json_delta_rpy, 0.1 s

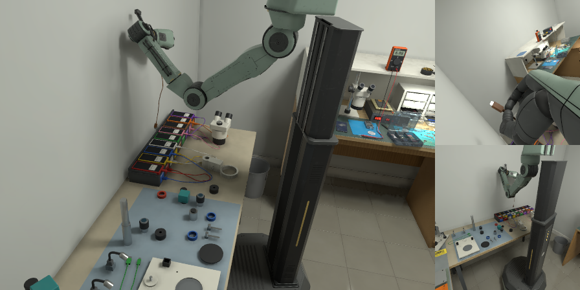R 541 -432 1345, 23 -85 -47, -97 -26 0, 0, tips 22 47 129, 25 64 131, 8 54 76, -13 51 68. Base. Camera 406 1177 1745, -9 -85 -52, -100 7 6

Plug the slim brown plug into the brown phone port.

{"arm": {"position": {"x": 0.9, "y": 2.8, "z": 0.6}, "rotation": {"roll": 0.5, "pitch": 0.2, "yaw": -0.1}}}
